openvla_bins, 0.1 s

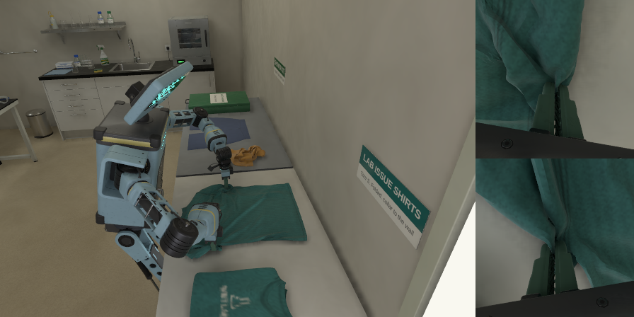R -107 398 1354, 3 87 49, 9 -49 87, 4. L -68 154 1771, 4 87 50, -11 -49 86, 4. Base. Camera 1042, -3 -87 -50

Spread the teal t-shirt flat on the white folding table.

127 120 120 128 132 131 0 125 118 125 127 124 124 8 128 128 128
